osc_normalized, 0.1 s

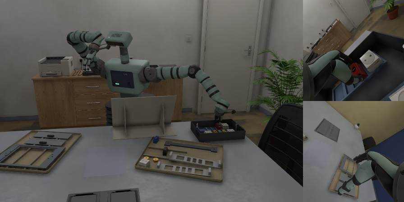R 486 3 448, 0 1 -100, 100 0 0, 81, tips 13 -10 103, 18 89 104, 3 90 105. L 88 717 46, -3 5 -100, 87 49 0, 24, tips 13 -15 104, 12 -65 105, 6 -38 52. Base. Camera 1738 913 742, -88 -37 -31, -38 92 0

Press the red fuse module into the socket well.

[0.000, 0.000, 0.000, 0.000, 0.000, 0.000, -1.00, 0.000, 0.000, 0.000, 0.000, 0.000, 0.000, 0.000, 0.000, 0.000, -0.002, 0.006, -0.015, -0.019, -0.011, 0.000, 0.77, 0.000, 0.000, 0.000, 0.000, 0.000, 0.000, 0.000, 0.000, 0.000, 0.000, 0.000, 0.000]
